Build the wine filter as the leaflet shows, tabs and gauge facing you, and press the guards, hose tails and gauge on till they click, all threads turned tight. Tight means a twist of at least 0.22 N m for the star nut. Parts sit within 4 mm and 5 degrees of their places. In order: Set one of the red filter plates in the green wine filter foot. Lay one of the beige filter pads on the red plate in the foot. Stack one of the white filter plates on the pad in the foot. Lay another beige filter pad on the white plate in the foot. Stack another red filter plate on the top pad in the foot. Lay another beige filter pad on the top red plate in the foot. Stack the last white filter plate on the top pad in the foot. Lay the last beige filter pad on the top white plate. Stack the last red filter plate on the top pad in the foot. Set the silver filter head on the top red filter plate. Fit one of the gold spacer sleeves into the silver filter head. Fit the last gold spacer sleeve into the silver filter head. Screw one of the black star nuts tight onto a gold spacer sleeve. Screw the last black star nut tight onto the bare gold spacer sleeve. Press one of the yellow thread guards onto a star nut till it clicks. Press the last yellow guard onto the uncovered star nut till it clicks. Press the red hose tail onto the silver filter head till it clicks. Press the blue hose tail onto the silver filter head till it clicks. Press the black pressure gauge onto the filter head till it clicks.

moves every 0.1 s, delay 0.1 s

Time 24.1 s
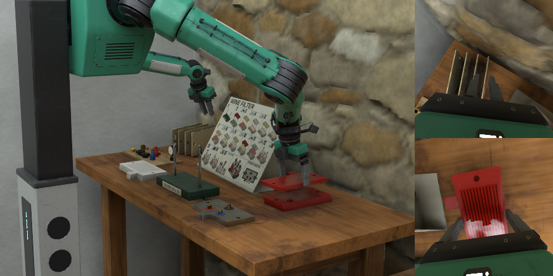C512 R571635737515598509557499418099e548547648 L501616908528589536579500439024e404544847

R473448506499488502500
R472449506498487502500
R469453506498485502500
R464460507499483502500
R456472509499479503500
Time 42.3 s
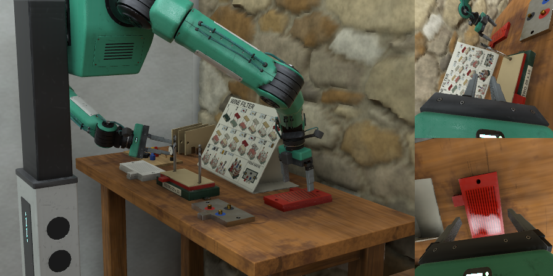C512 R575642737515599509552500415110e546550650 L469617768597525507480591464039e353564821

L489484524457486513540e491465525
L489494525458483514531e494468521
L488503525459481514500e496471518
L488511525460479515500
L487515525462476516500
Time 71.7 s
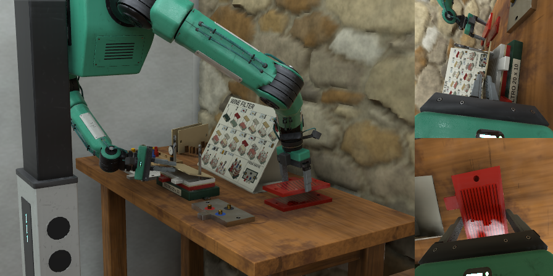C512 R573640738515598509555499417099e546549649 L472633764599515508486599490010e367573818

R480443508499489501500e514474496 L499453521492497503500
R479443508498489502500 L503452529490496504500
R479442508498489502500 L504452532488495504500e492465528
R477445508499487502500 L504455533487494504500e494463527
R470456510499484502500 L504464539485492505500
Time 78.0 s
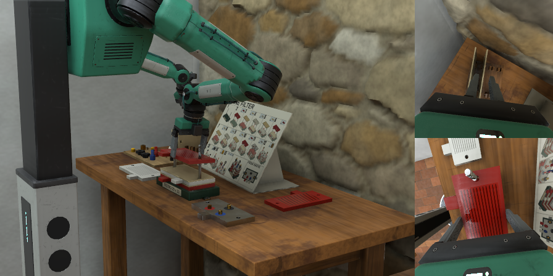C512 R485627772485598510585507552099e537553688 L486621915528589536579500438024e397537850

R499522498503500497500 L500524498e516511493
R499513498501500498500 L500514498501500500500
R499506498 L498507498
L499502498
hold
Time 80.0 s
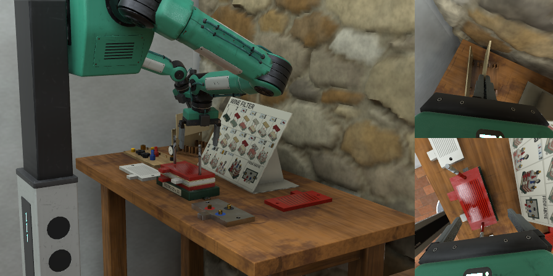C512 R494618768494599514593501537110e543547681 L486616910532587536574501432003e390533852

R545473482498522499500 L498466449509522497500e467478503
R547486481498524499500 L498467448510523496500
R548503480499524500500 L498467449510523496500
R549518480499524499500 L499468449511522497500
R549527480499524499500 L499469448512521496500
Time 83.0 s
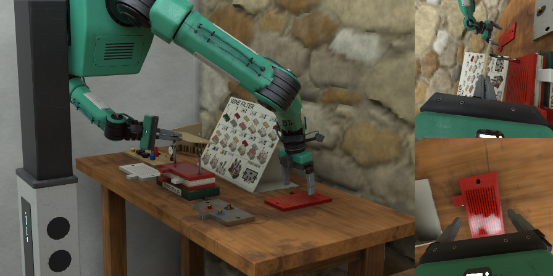C512 R576645738515599509552500415110e544553651 L478609764598516508485598490003e368567826

hold
hold
L500500500
hold
L499500500
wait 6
L499500500
hold
L499500499499500501500
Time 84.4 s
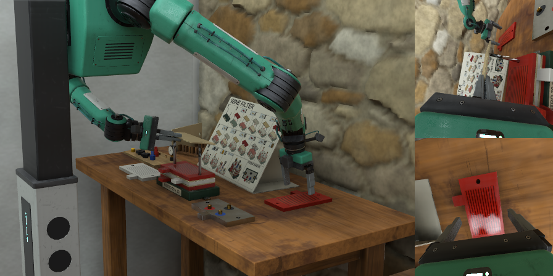C512 R576645737515599509552500415110e544553651 L478609764598516508485598490003e368567826

L499500499
L499502499
L498503499
L496502498
L495501497
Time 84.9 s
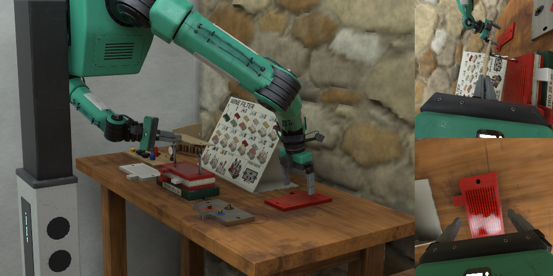C512 R576645737515599509552500415110e544553651 L478610764598517508484598489003e368567826

L496502497
L498503498
L499504499
L500503500
hold
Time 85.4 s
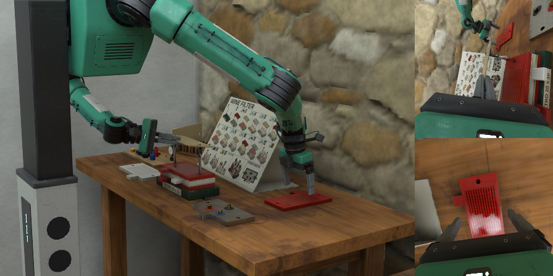C512 R576645737515599509552500415110e544553651 L477612764598517508484598489003e368567825

hold
hold
L501506500
L501513500
L501517500e507506497
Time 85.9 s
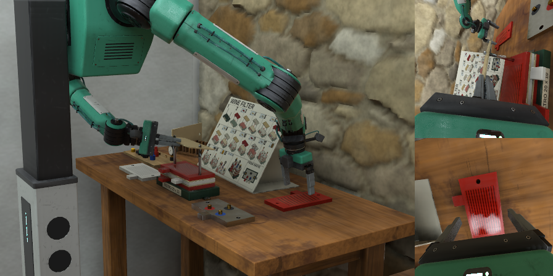C512 R576645737515599509552500415110e544553651 L478614764598517507484598489003e368568825

L501518500e508506497
L501515500
L500510500
L500505500
hold
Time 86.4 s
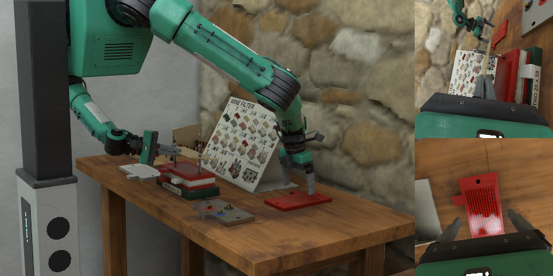C512 R576645737515599509552500415110e544553651 L478622764598517507484598489003e370570823

hold
hold
L500505500
L500513499501500499500
L500521499
L499523499
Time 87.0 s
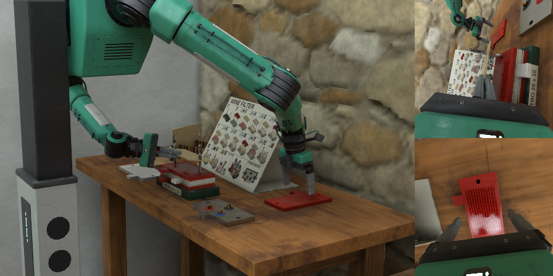C512 R576645737515599509552500415110e544553651 L478625764598517507484598490003e371571822

L499518500500500499500
L499510499500499499510
L499504499500499500507
hold
hold
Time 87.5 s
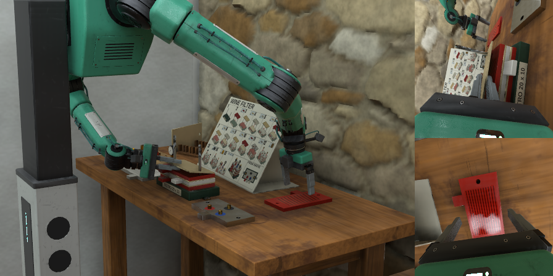C512 R576645737515599509552500415110e544553651 L478633764598515508486598490009e372575819

hold
hold
L494499499
L490497499
L484492498
L481485498
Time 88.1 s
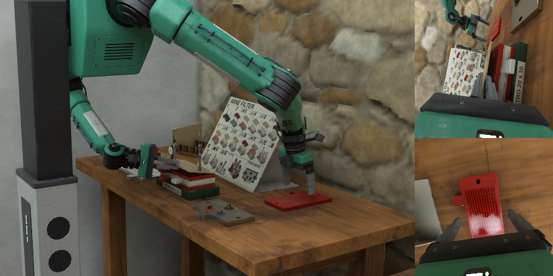C512 R576645737515599509552500415110e544553651 L475632763598516508485598490009e371574819

L485471499e489485513
L491460500498500500500
L494460504491499502500
L494468510482497505540
L492481517470494508540
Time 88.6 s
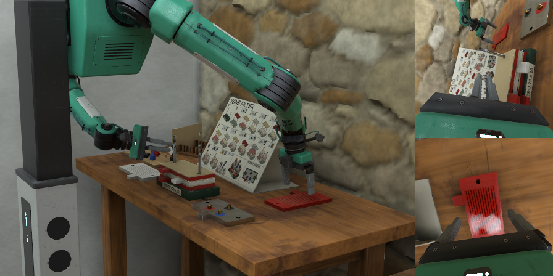C512 R576645737515599509552500415110e544553651 L469616765598519508483596480009e364566825

L489493522461491511540
L488501524457488512540e489469520
L488505525457486513540
L487510525458483514532
L487513524459480514500
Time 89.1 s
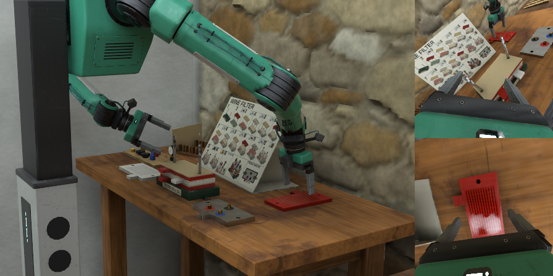C512 R576645738515599509552500415110e544552651 L464615777589545503477552418108e357550835

L487515524460478515500
L486516525462476515500
L486516525464474516500e498480510
L486517525465472517500e502481511
L486516525467469517500e504483510
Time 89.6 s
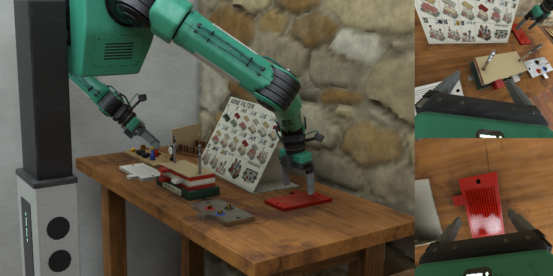C512 R576645738515599509552500415110e544553651 L457622789574567498509487401110e353538840

L485516525469468518500
L485515524472467518500
L485515524474465519500
L485515524476463520500
L485515524478462520500
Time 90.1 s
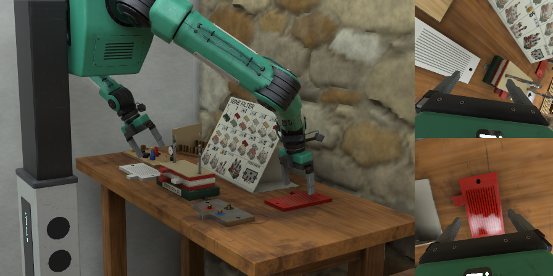C512 R576644738515599509552500415110e544553651 L449632805548587492575455453110e355531844

L485515524481461520500
L484514523484461520500
L485513522486461520500
L486513522489462520500e511505503
L489513517493470516500e511507502
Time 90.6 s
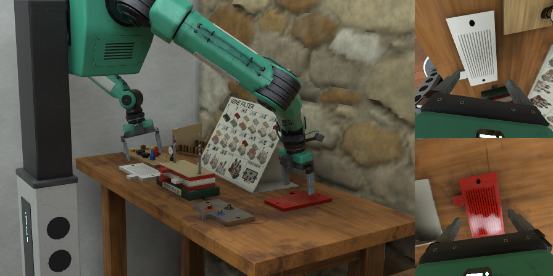C512 R576645738515599509552500415110e544552651 L441640818520597487594485530110e358531845

L493512511496480511500
L496509504498490505500
L498505501
L499502499500500500500
hold
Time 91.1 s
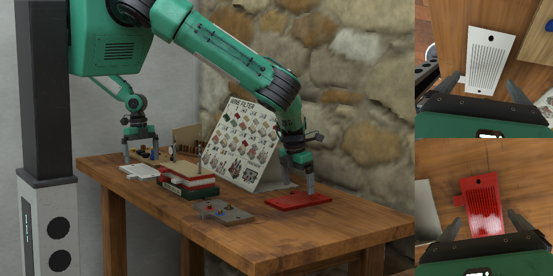C512 R576645738515599509552500415110e544553651 L439646823510598485584500554110e361534846

hold
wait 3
L500499498
hold
hold
hold
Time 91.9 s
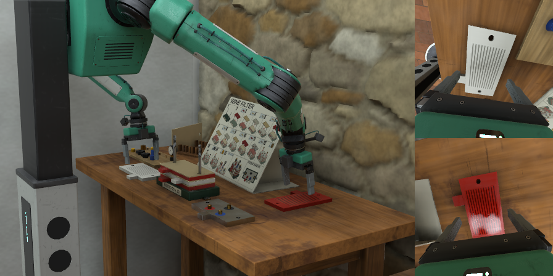C512 R576645738515599509552500415110e544553651 L439646823510598485584500554110e361534846

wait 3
L499505498
L499511498
L499517498
L499520499
L500516499
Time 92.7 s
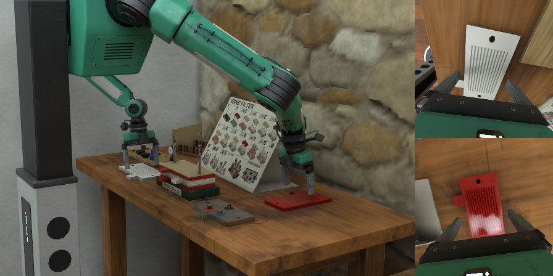C512 R576645738515599509552500415110e544553651 L438652823509598485584500554110e362537845

L500509500
hold
hold
L500499498501500500480
hold
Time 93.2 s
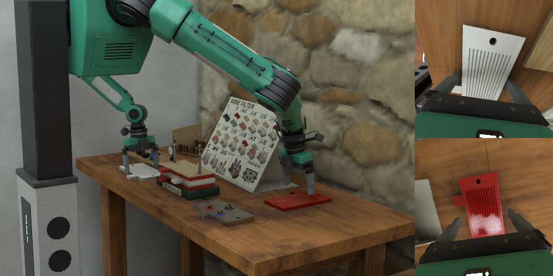C512 R576645738515599509552500415110e544553651 L439656823510598485584500554110e364540844

hold
hold
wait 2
L499493499
L500484499
L502470497
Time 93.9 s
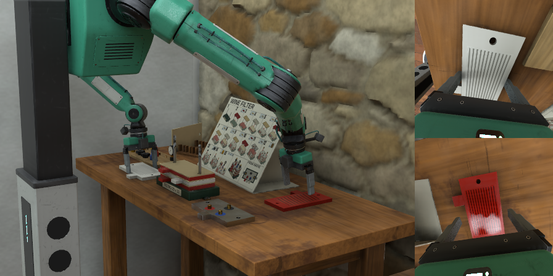C512 R576645738515599509552500415110e544553651 L438654823509599486584500554099e363540844

L504457493499500501500
L508448489
L511444486
L512443484
L512443484499500501500
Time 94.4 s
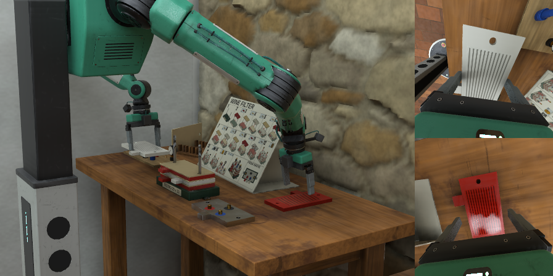C512 R576645738515599509552500415110e544553651 L443629818509599485584501554099e360530847

L513445483e505486506
L515449480499501501500
L521460474499501501500
L527474466499500502500
L533487460499500502500
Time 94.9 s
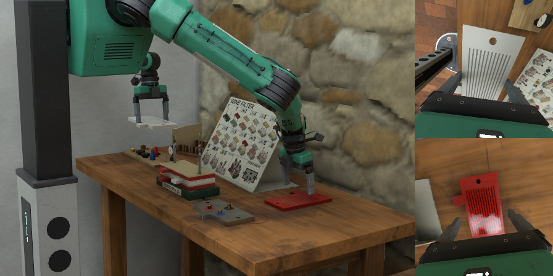C512 R576644738515599509552500415110e544553651 L452604807507598484585503553099e363525849

L538494455498500502500
L538498454498500503500e559539493
L538498454498500502500e561534489
L538499454499500501500e559531485
L535500457499500501500
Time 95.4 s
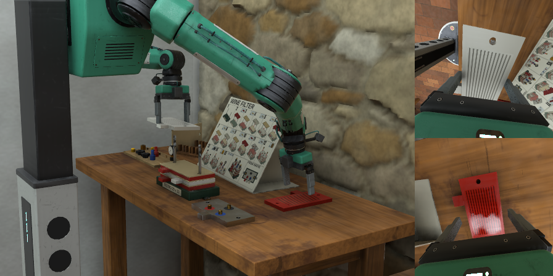C512 R576645738515599509552500415110e544553651 L472602784502598481584509553099e390545847

L526503466499500501500
L517508478
L508512489
L502514496
L499511500
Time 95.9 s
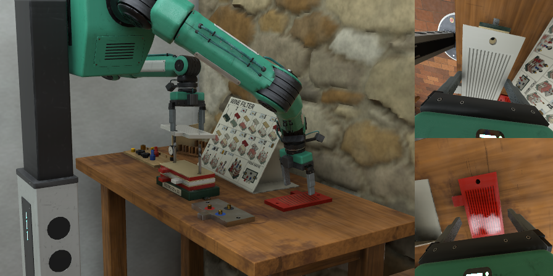C512 R576645737515599509552500415110e544552651 L483607771500598480584510553099e409556839

L498507500
hold
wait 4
L499499500
hold
L499499500
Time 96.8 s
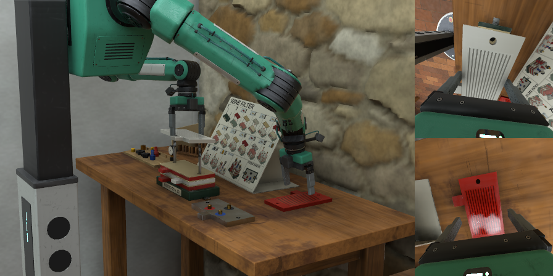C512 R576645737515599509552500415110e544553651 L483610771501598480584510553099e408557838

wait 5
L499500500
L499502500
L498504500
L499504499
L499504499
L499503499
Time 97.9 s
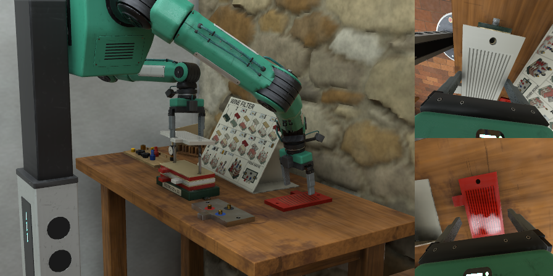C512 R576645737515599509552500415110e544553651 L483611772501598480584510553099e407557838

hold
hold
hold
L500505500
L500512500
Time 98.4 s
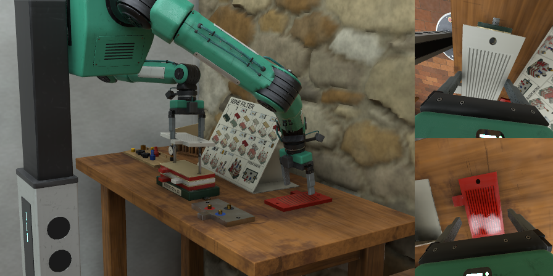C512 R576645737515599509552500415110e544553651 L483613771501598480584510553099e407558837

L501517501500500500500
L501519501e501503497
L501515501
L501509501
L501504501
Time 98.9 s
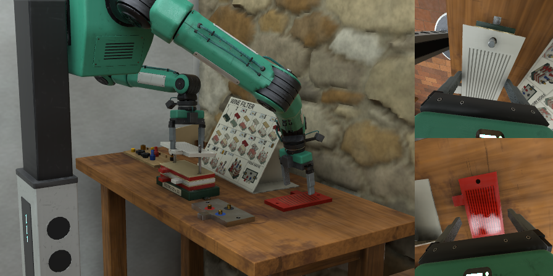C512 R576645737515599509552500415110e544552651 L483622771500598480584511554099e407560836

hold
hold
hold
L501503501501500498500
L500509501502500497500
L499517501503500495500
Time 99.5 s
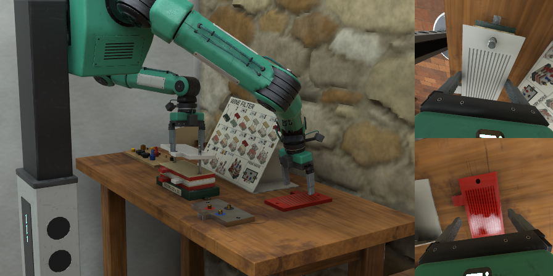C512 R576645737515599509552500415110e544552651 L483624771501598481584509554099e406561835

L499521500504500494500
L499521500503500495500
L499517500502500497500
L498511500
L499506499500500499510
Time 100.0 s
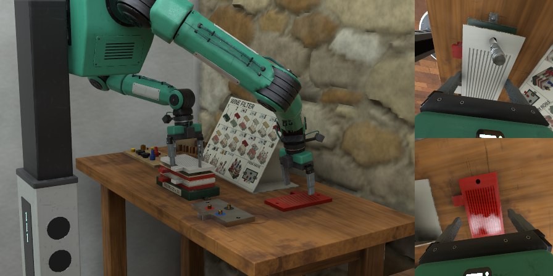C512 R576645737515599509552500415110e544552651 L483634771509599486584500554099e403564833

hold
hold
hold
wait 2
L499491500e504496504
L499481501e504492507
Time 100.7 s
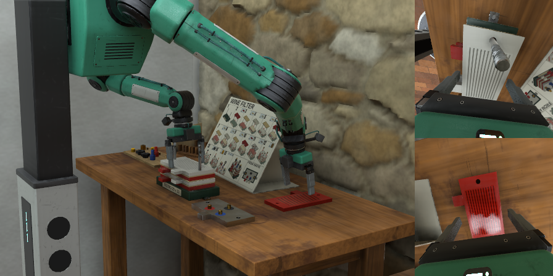C512 R576645737515599509552500415110e544552651 L483635771509598485584500554109e402565832

L499467505501502500500e503487511
L499457510502503499460e502482514
L499451518502504499460e500477518
L498452525503506499460e496473520
L498458533504508498460e492471520
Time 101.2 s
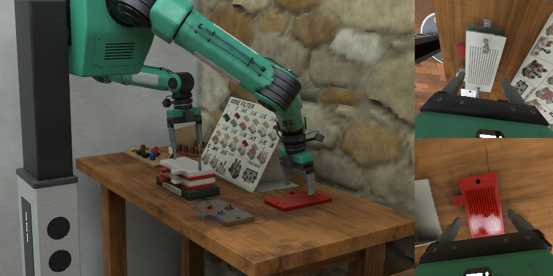C512 R576645737515599509552500415110e544553651 L482617776510599487586498551078e402557839

L498468540505509497460e488471519
L498481548506511497480e483472517
L498492554507512497500
L498500558508513497500
L498504558508513498500
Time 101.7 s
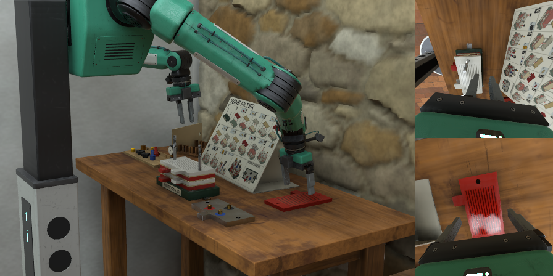C512 R576645737515599509552500415110e544552651 L482603800513599495594489533024e394541849

L498505558508513498500
L498505558508513498500
L498504558509513498500e488484505
L498504557509513498500e491485504
L498505557509513499500
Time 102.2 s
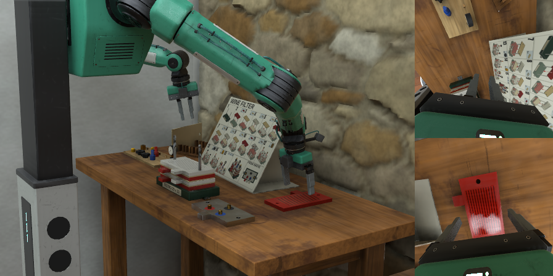C512 R576645738515599509552500415110e544553651 L481606831517598506598482507024e384532852

L498505557509513499500
L498504558509513500500
L498504557509513500500
L498504557509513500500
L498504557509513500500
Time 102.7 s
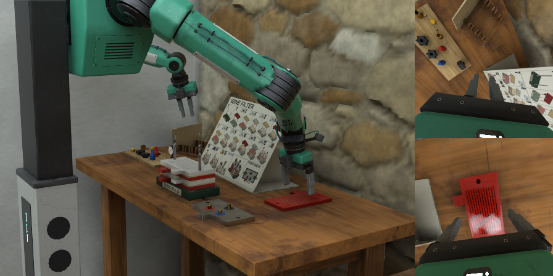C512 R576645738515599509552500415110e544552651 L481609863521596517596482480024e380527853

L498503557510513501500e508498502
L498504557510512501500e511499502
L498504557510512501500e513502501
L498504556510512501500e515506500
L499504555509512502500e520505500
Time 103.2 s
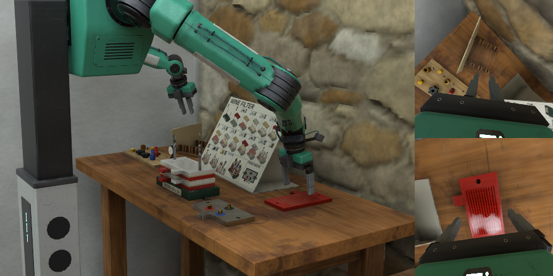C512 R576645738515599509552500415110e544552651 L480612895525593527589489455024e383526854

L499504551509511502500
L499505540508509502500
L499507526506506501500
L500506512503503500500
L500505502
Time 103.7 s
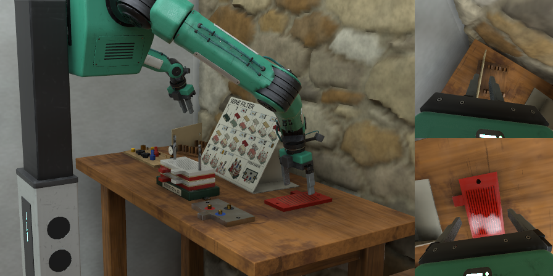C512 R576645738515599509552500415110e544552651 L479616919527590535580499440024e391530853

hold
hold
hold
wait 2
L500498497
hold
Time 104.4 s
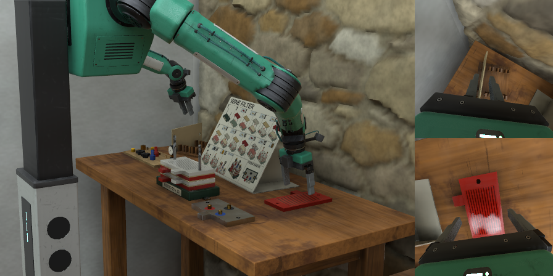C512 R576645738515599509552500415110e544552651 L479618921528589536579500439024e393531853

hold
hold
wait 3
L500504498
L500511498
L500521498
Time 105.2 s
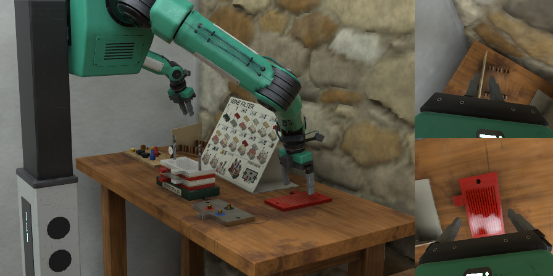C512 R576644738515599509552500415110e544552651 L479619921528589536579500439024e393531853

L500528498501500500500
L499529498
L500524498
L500515499
L499508498
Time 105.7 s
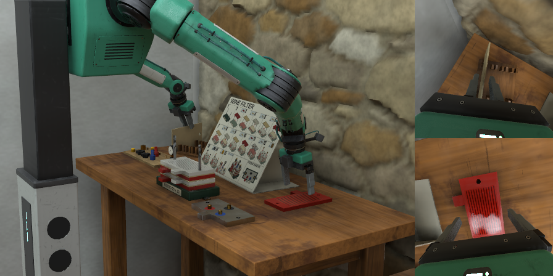C512 R576645738515599509552500415110e544552651 L480634920528589536579500439024e399539850

L499502498
hold
hold
L500498499500500500476
hold
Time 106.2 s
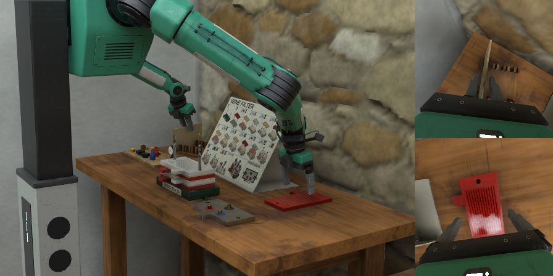C512 R576645738515599509552500415110e544552651 L479635920528589536579500439024e400540849

L500498498
hold
hold
hold
L499492498
L499483498
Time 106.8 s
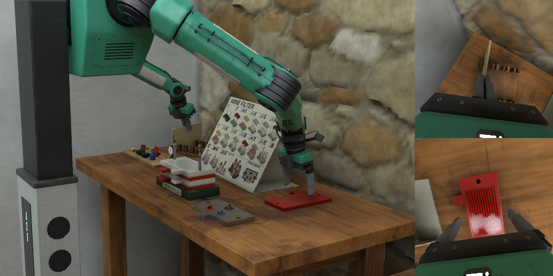C512 R576645738515599509552500415110e544552651 L479635920528589536579500439003e400540849

L500471498
L500464494501502500500e486480509
L499462484502507499500
L500465472504512498500
L500470458506518498500
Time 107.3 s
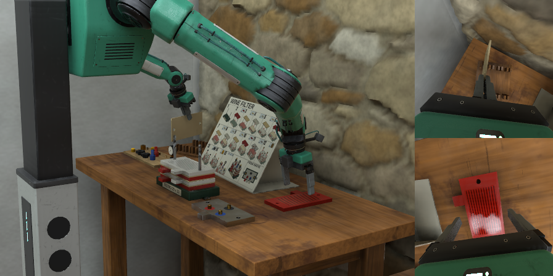C512 R576645738515599509552500415110e544553651 L479621918530588536576501435003e391532853

L501474448508522497500
L501476444509524497500
L501476443510525496500
L501477443511524496500
L501477444512523496500
